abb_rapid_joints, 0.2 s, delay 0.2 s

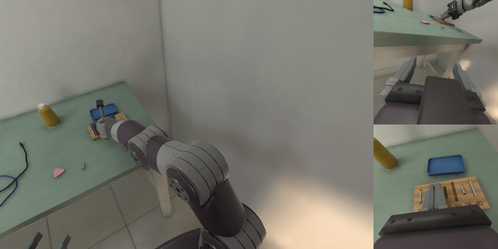R joints -14 41 60 21 -73 9 -101, 731 -58 837, 82 5 -57, 6 -100 -1, 5. L joints 48 55 43 98 -85 -83 -10, 393 227 757, 77 -63 -13, -61 -78 12, 94. Torso joints 601. Camera 10 -42 1477, 58 -37 -73, -54 -84 0
T_ROB_R: MoveAbsJ [-13.8,40.7,60.2,21.5,-73.0,8.8,-100.9], vmax, fine, tool0;
T_ROB_R: g_MoveTo 4.8;
T_ROB_L: MoveAbsJ [47.9,55.1,43.2,98.1,-85.0,-83.5,-9.6], vmax, fine, tool0;
T_ROB_L: g_MoveTo 94.0;
Set_torso [600.7];

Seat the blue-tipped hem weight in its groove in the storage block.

T_ROB_R: MoveAbsJ [-13.8,41.1,59.8,21.5,-73.1,8.9,-101.0], vmax, fine, tool0;
T_ROB_R: g_MoveTo 0.0;
T_ROB_L: MoveAbsJ [47.8,55.1,43.2,98.1,-85.0,-83.5,-9.6], vmax, fine, tool0;
